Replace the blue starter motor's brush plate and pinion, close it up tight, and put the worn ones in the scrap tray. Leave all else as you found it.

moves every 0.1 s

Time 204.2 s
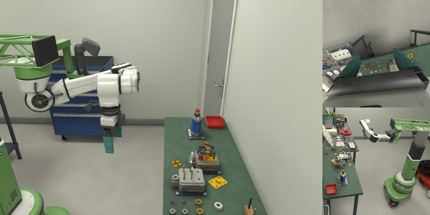C526 R458628433500600500514500599094e459586514

hold
R500497500
R500491500e500492500
R500484500e500484500
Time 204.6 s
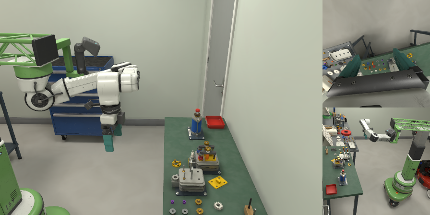C526 R458625433500600500514500599094e458584514

R499477500e500478500
R499474500e500476500
R500473500e500475499
R500476500e500477500
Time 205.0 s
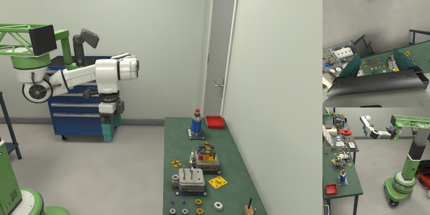C526 R458614433500600500514500599094e458574513

R500478500e500478500
R500479500e500479500
R500480500e500479500
R500480500e500480500
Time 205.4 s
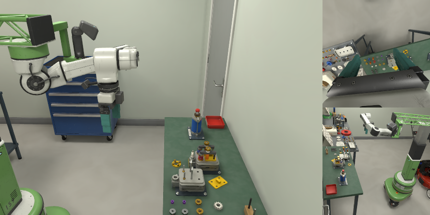C526 R458606433500600500514500599094e458565514

R500484500e500482500
R500491500e500489501
hold
hold
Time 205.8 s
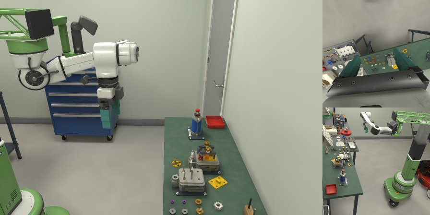C526 R459603433500600500514500599094e458560514

R499499500
hold
hold
B501501500
B504503500
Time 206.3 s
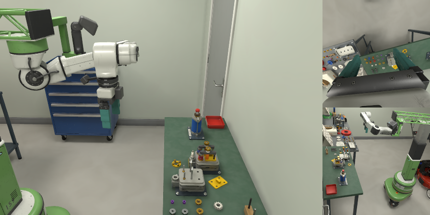C526 R459602433500600500514500599094e459560514

B509506499
B513510499
B516513499
B519515499
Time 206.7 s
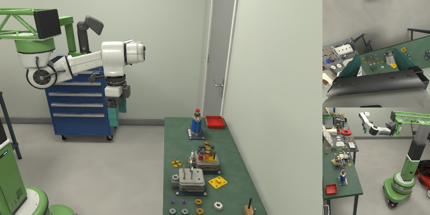C526 R465602436500600500514500599094e464560517

B523517498
B526519498
B528522498
B531524498
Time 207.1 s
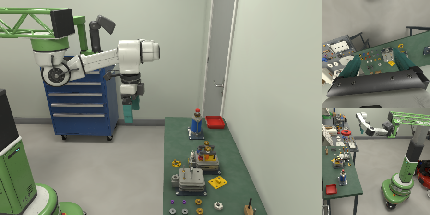C526 R478602442500600500514500599094e477560523

B534525498
B535527498
B536528497
B537528497
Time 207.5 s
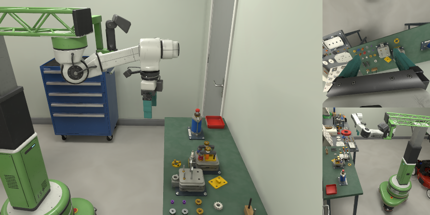C526 R495602451500600500515500599094e494560531

B538528497
B538529497
B537529498
B536528498
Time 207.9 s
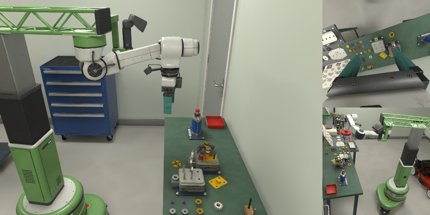C526 R513602460500600500516500599094e513560540

B535527497
B534525497
B532524498
B530523498
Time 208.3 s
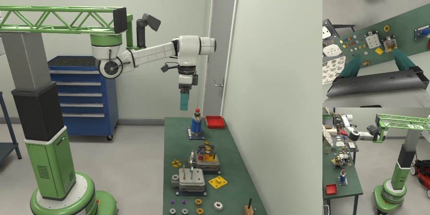C526 R529602467500600500517500599094e529560547

B527521498
B524518499
B520515499
B517513499
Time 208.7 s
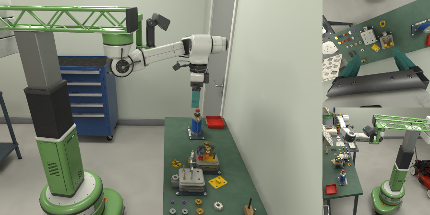C526 R540602472500600500517500599094e542560553

B513510499
B509507499
B506504499
hold
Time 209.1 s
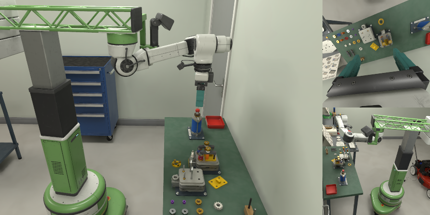C526 R544602474500600500517500598094e547560555

hold
hold
hold
hold
Re501505500
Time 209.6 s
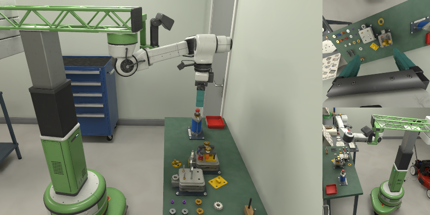C526 R543602474500600500517500598094e547560555

Re503513497
Re505521493
R500500503500501500500
R502504514500506500500e496502514
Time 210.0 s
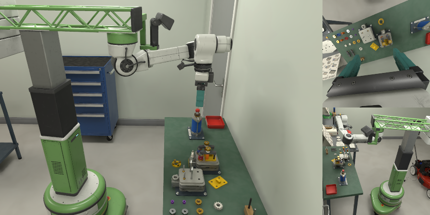C526 R543602474500600500518500598094e548566553

R504507528500512500500e491501529
R505510541500517500500e486508542
R506513547500520500500e483519546
R507514550500522500500e483538541
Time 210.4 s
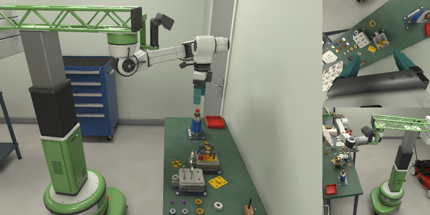C526 R546607489500600499540500592094e543570569

R508514550500524500500e481547536
R507514551500525500500e476540537
R507514551501524500460
R507514551501522500460e468511539
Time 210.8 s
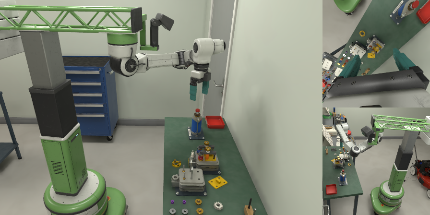C526 R549613511500600499569501572094e533586586

R507514550501519500460e465506539
R507513551500517500500e462502538
R507514550500517500461e461503535
R507514551500517500500e461502531
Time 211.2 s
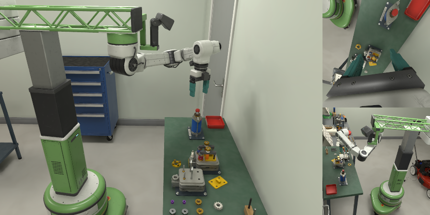C526 R552619533500600499586500551073e517588602

R507514550500518500500e462502527
R507515550501520500500e465503522
R507518548501522499487e465501520
R506525545500523500500e467500517
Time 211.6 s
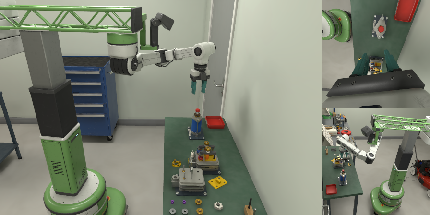C526 R556626554500600500597500525043e502589612

R506531541500522500500e471498514
R505538532500517500500e478504509
R503542524500510499500e482513505
R502537513500505499500e488516502
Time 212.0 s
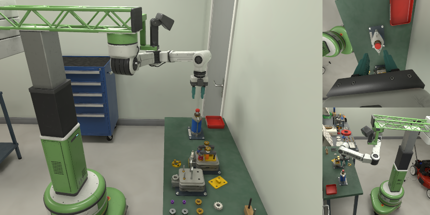C526 R558642568500600500600500500042e491592616

R501528506500503500500
R500515501
hold
hold
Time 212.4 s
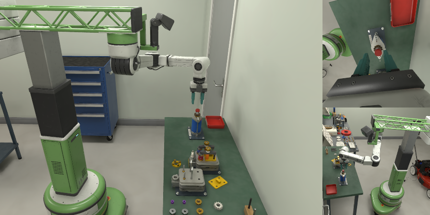C526 R558649570500600499600500498042e490596616

hold
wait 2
R500498500
R501494499
R501490498501501499500
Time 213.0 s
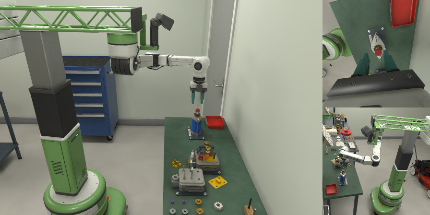C526 R558648570500600500600500498042e490595616

R502497496
R503508494500501500500
R503521494
R502528496500500500488
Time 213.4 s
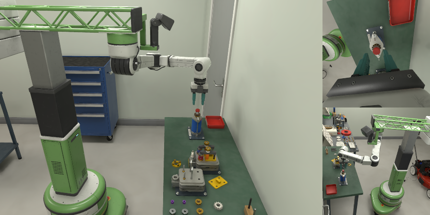C526 R559651567500600500600500496042e492597615

R500527498
R500521499
R499511500
R500503500
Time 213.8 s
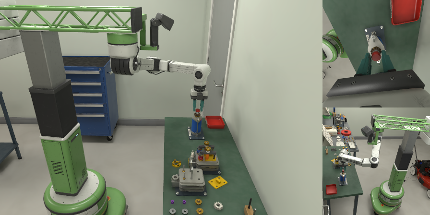C526 R559660567500600500600500496029e491602614

hold
R500500500500500500470
hold
hold
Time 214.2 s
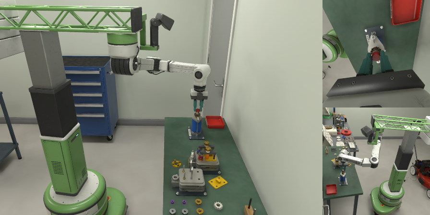C526 R559660567500600500600500496025e491602614

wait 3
R500495500
R500490499
R500484499e502489502
R498486500e500489503
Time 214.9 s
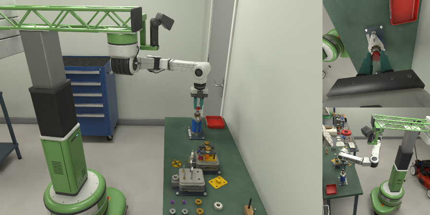C526 R559656567500600500600500496025e492600614

R490491501
R480497501
R469510501
R461524501
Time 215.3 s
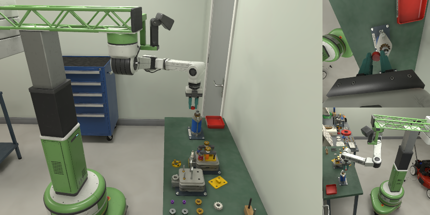C526 R549658567500600500600500496025e485600617

R460533502
R464538502
R471544501e471519498
R478548501501500500500
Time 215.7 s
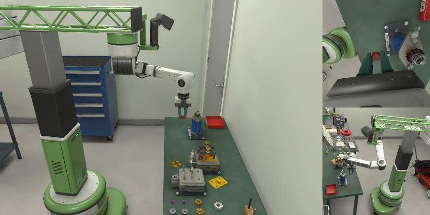C526 R535675568500600500600500497025e470609617

R486551501
R491551500
R495544500
R498535500
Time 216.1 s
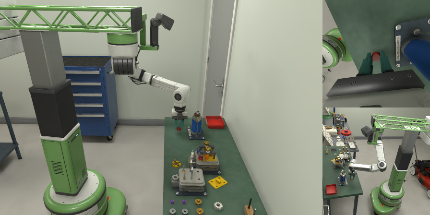C526 R532695568500600501600500496025e465618614

R500523500
R500512500500501500510
R500504500500500500509
R500501500500500500500
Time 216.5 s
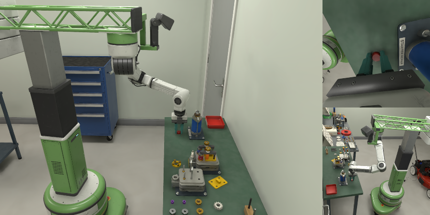C526 R532700568500600501600500496025e465621612

hold
hold
hold
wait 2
R500492500
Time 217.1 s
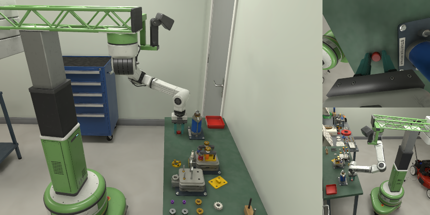C526 R532700568500600501600500496034e465621612

R500482500
R500468500
R501458500
R505452500
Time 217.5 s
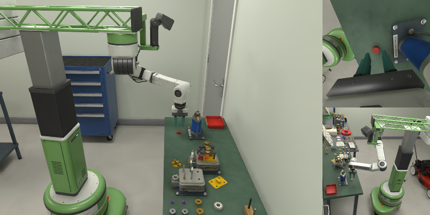C526 R533686568500600501600500496034e466615615

R509452499499500500504
R514454499
R519456499
R527460498
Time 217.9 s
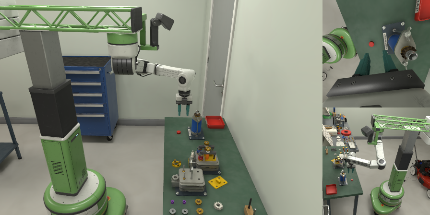C526 R539666568500600500600500496038e472606618

R533465498
R538472498
R540480498
R532497499
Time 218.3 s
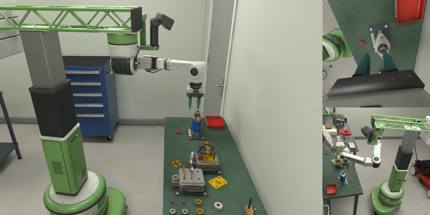C526 R555656567500600500600500496038e487600616

R522513499500500500488
R511521499
R503520500
R500512501
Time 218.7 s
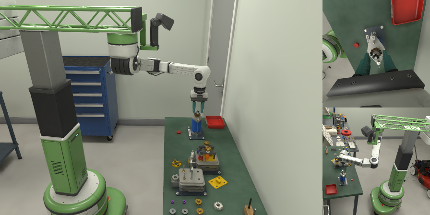C526 R559664567500600500600500496033e491603613

R499505500
hold
R499500500500500500474
R500499500
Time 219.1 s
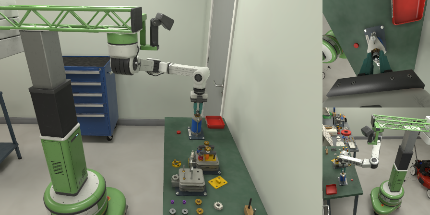C526 R559664567500600500600500496021e491604613

hold
hold
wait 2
R500494500
R500490500e501493502
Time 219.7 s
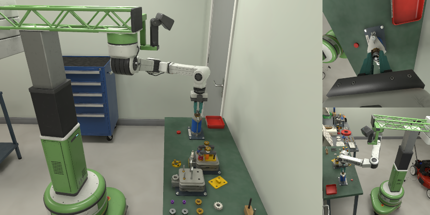C526 R559662567500600500600500496021e491604613

R500492500e501493502
hold
hold
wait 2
R500491500
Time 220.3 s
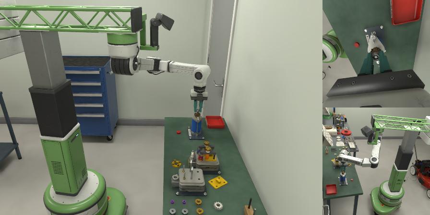C526 R559661567500600500600500496021e491602614

R499483502
R495484511
R491492523
R486504536
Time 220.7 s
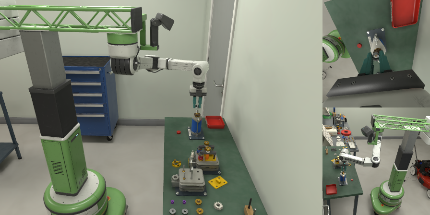C526 R558656572500600500600500496021e488599616

R483516544
R482527545e464507507
R485534540
R488542532
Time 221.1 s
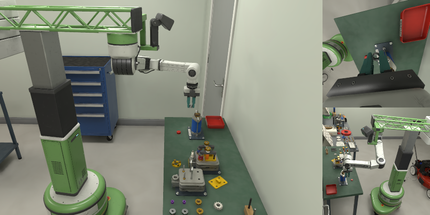C526 R551666590500600500600500496021e474603619

R491548523
R494553515
R497553508
R498547503e500520491
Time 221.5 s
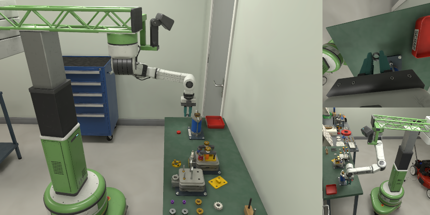C526 R548688597500600500600500496021e469613616

R499538501
R500524501
R500513499500500500510
R500504499501500500509
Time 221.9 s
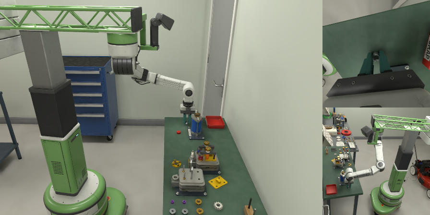C526 R548700598500600500600500496021e470618613

R500501500
hold
hold
hold
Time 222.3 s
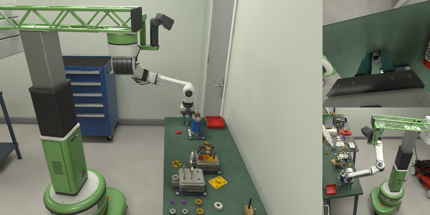C526 R548700598500600501600500496030e470618613

hold
hold
R500491500
R500481500
R500466500
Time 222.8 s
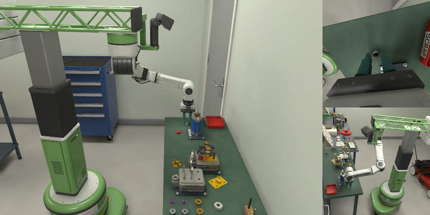C526 R548695597500600501600500496030e470617614

R499454500
R500448497
R502448494499500500522e501473510
R505449488
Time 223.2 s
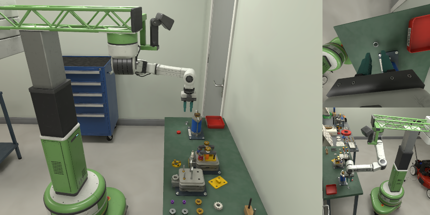C526 R549673596500600501600500496030e469607618

R507452481
R511461470
R515471461
R518483455
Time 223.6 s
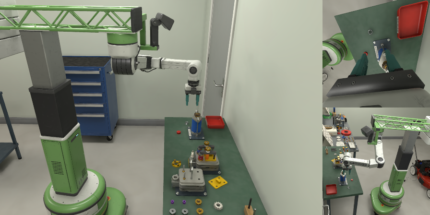C526 R554658582500600500600500496052e477600619

R518494454e536499491
R515510461e531506489
R510523472500500500488e521513489
R505525485
